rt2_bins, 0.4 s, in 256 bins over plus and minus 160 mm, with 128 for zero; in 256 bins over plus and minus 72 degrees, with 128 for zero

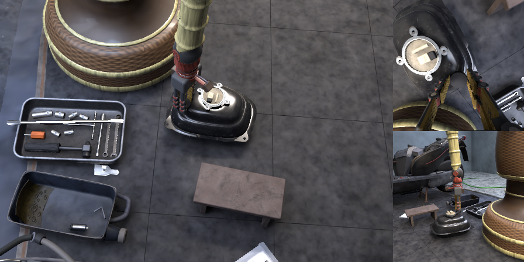R 379 268 153, 0 1 -100, 84 -54 0, 41. Camera 1262 286 1579, -48 1 -88, -6 100 5

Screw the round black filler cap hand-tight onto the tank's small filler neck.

0 128 128 128 128 128 115 185
